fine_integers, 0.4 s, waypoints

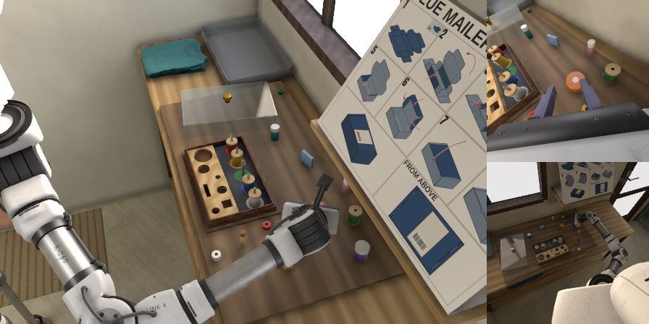R 819 60 82, 15 76 -63, 98 -20 0, 46. Base. Camera 700 -580 877, -3 70 -71, 100 2 -3
81924,5955,8241,-18814,-15409,-8867,4639,0,0,0

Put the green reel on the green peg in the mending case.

92371,6842,7896,-18833,-15445,-8857,4639,3,-2,-1
